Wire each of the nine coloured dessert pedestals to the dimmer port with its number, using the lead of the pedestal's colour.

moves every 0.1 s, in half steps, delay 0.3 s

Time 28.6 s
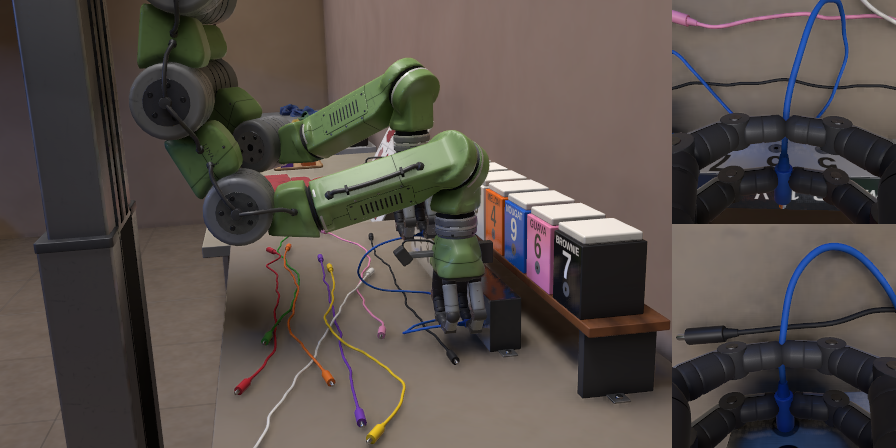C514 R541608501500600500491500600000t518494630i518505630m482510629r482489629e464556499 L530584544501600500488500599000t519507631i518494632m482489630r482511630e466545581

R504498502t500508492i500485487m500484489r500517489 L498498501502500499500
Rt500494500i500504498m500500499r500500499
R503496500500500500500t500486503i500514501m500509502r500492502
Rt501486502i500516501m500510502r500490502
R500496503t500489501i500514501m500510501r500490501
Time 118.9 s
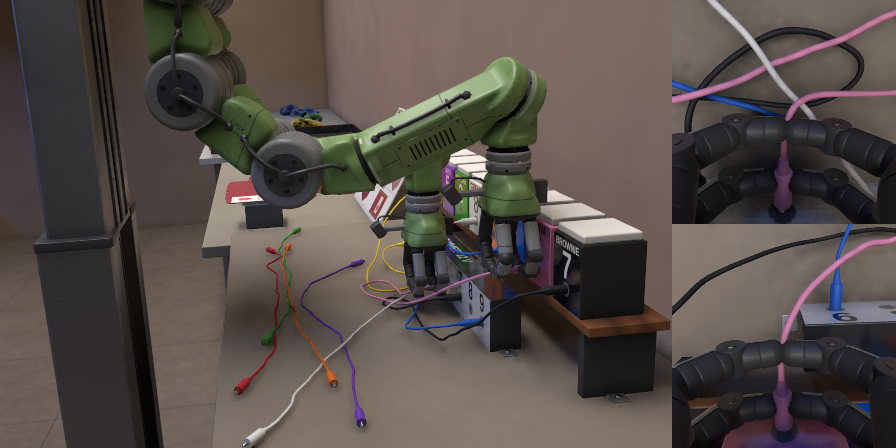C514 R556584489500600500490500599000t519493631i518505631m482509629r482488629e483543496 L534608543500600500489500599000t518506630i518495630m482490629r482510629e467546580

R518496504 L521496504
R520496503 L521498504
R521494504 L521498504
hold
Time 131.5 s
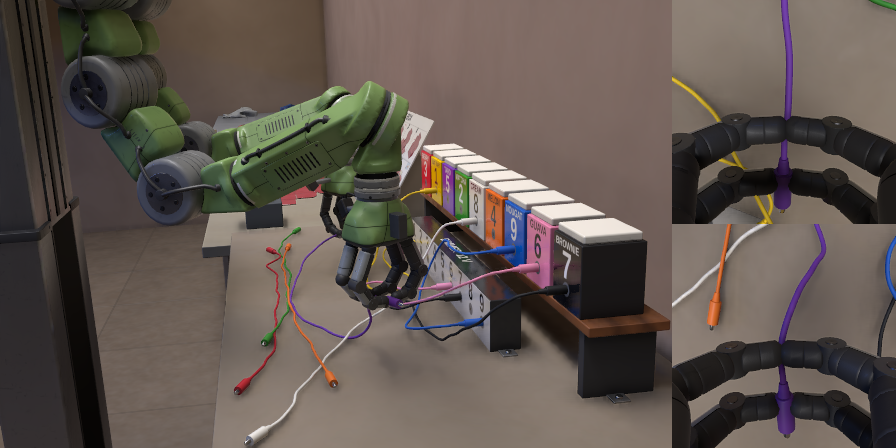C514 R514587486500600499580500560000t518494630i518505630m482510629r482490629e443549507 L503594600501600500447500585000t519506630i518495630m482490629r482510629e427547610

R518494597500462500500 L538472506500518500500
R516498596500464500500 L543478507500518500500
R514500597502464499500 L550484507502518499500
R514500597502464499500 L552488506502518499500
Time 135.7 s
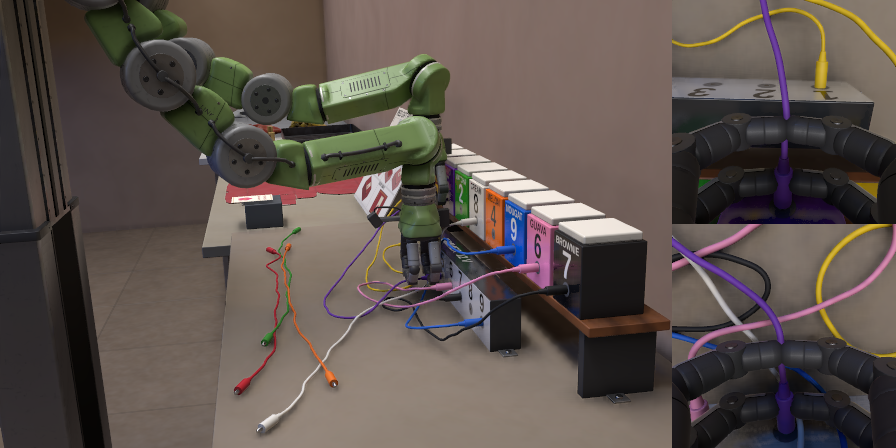C514 R534608557500600500493500600000t519494630i518505630m482510629r482490629e462542531 L544584605500600500489500599000t519506630i518495630m482490629r482510629e467526609

R524496502 L520498503
Li500529474
hold
hold
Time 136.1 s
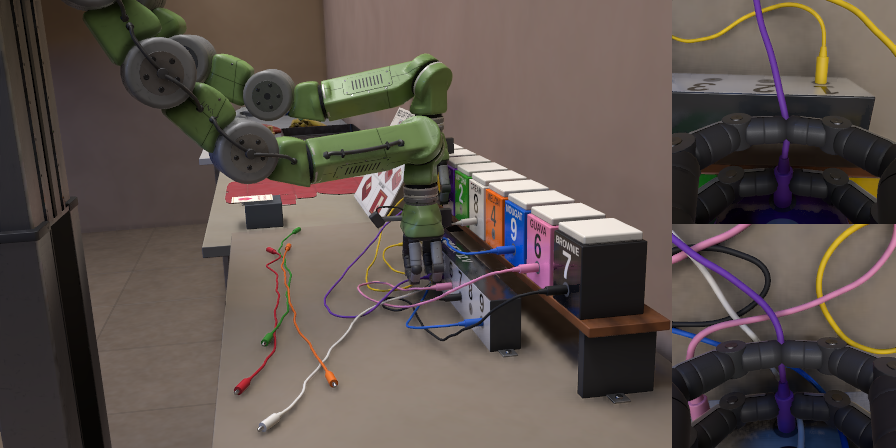C514 R534608557500600500493500600000t519494630i518505630m482510628r482490629e464541531 L545584605500600500489500599000t519506630i518495630m482490629r482510629e469525609

hold
R524498502 L521498504
R527498502 L522498503
R528498501
R530498503r500528479
hold
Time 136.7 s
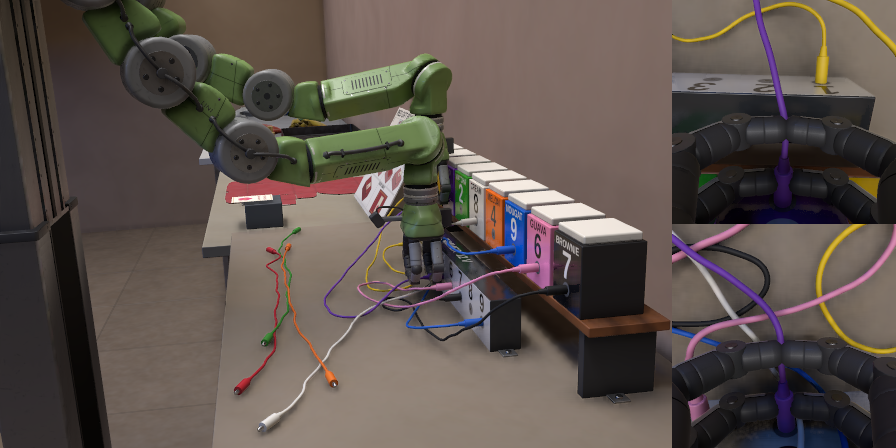C514 R534608557500600500493500600000t519494630i518505630m482510628r482490629e464541531 L545584605500600500488500599000t519506630i518495630m482490629r482510629e469525609

R530498503500498500500m500473480
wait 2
R513498500 L508498501
R499498498 L496498501
R497498500 L496498501m500528478r500472478
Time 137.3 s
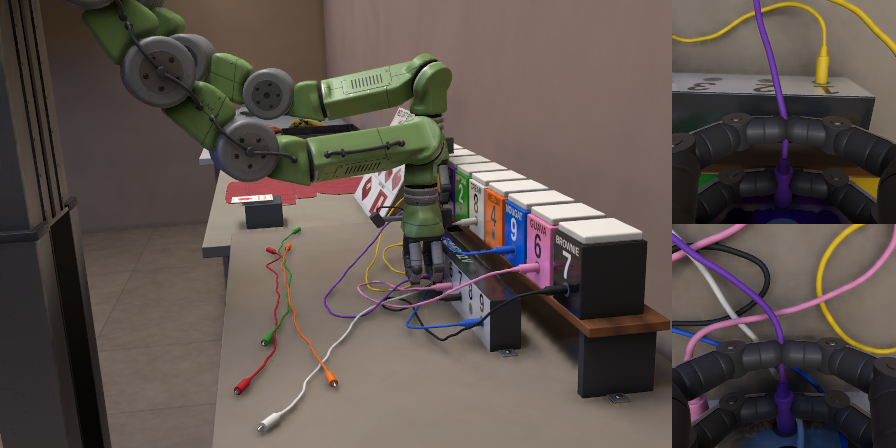C514 R534608557500600500493500600000t519494630i518505630m482510628r482490629e464540531 L545584605500600500488500599000t519506630i518495630m482490629r482510629e470525609

R497498500 L496498501
hold
hold
R504498499m500473480 L501498502i500529474m500528479
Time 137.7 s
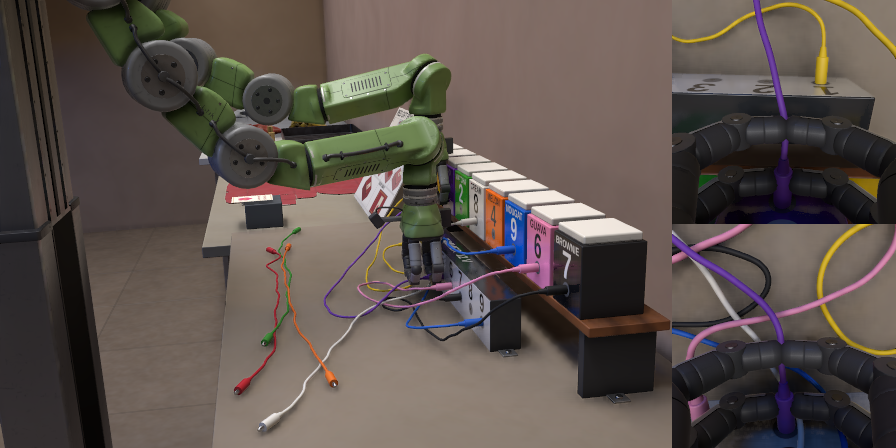C514 R534608557500600500493500600000t519494630i518505630m482510628r482490629e462542530 L544584606500600500489500599000t519506630i518495630m482490629r482510629e467527609

R507498500t500512489i500480483m500480486r500521486 L506500501t500488490i500521483m500521486r500479486
Rt500499497i500498495m500496497r500505497 Lt500502498i500502495m500505497r500495497
Rt500488500i500513500m500507501r500492501 L503498500t500512500i500487500m500493501r500508501
R506498501t500487501i500515501m500509502r500490502 Lt500512501i500485500m500491502r500510502
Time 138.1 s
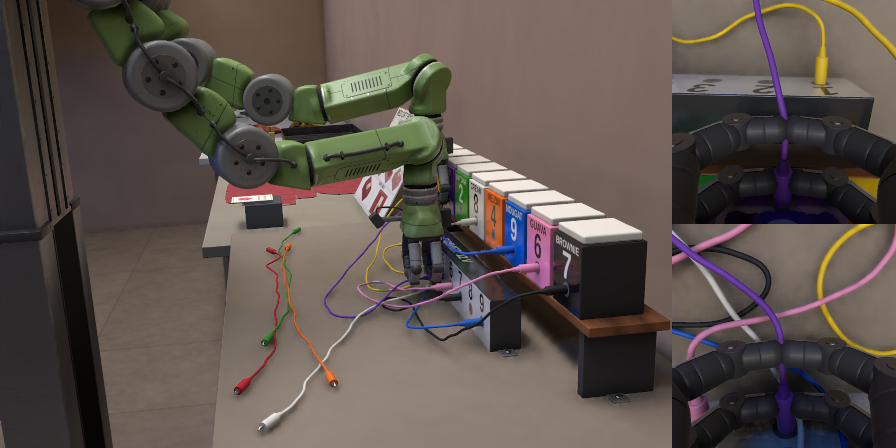C514 R534608557500600500493500600000t519494630i518505630m482510629r482490629e462542530 L544584606500600500489500599000t519506630i518495630m482490629r482510629e467526609

R503494500t500487502i500516502m500510502r500490502 L500496500t500512501i500483501m500490501r500510501
R494484499t500495501i500508501m500508502r500494501 L494484499t500505501i500492501m500494501r500506501
R485470497500502500500t500500501i500502500m500506501r500499500 L484470499500498500500t500501500i500498500m500498500r500501500
R466456488500508500500t500502500i500499500 L467460503500492500500t500499500
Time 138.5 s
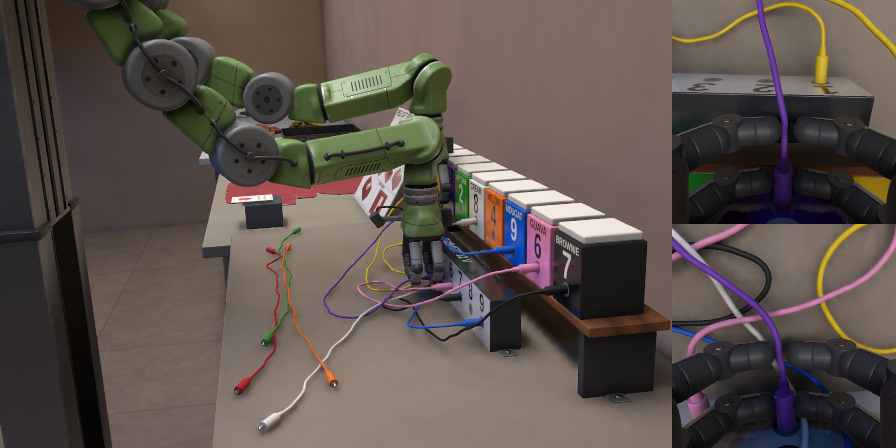C514 R535608557500600500493500600018t519482630i518516630m482516630r482483630e463541531 L545584606500600500489500599017t519518630i518484630m482483630r482517630e468526609

R447454477500516500500m500500501 L446462506500486500500m500501500
R435462467500526500500m500497500 L433476511500476500500i500501500
R430472458500534500500 L427492516501466502500
R433482448498538501500 L426504521500462503500
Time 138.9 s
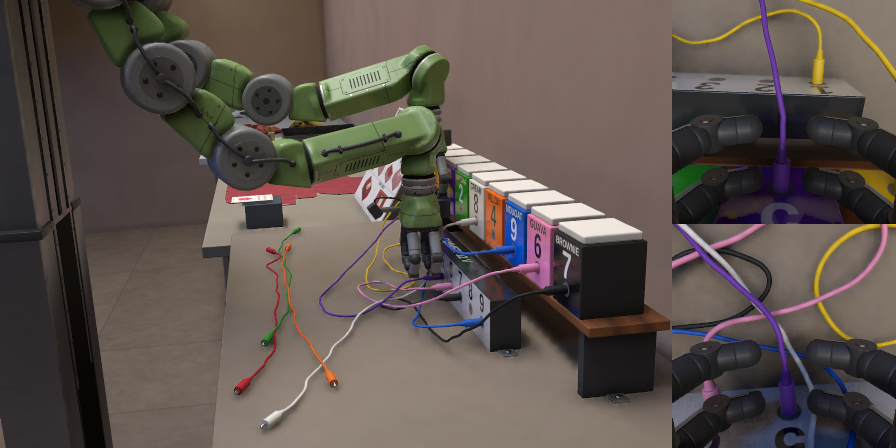C514 R531601556500600500497500600024t519480631i518520630m482523631r482480631e456545528 L541577606501600500485500599025t519520631i518480630m482480631r482520631e462528610

R441486439500538503500 L427510526500462503500
R449490430500538503500 L427514530501462502500
R457492424498540501500 L429516532501462502500
R462496421498538501500 L430518533500462503500
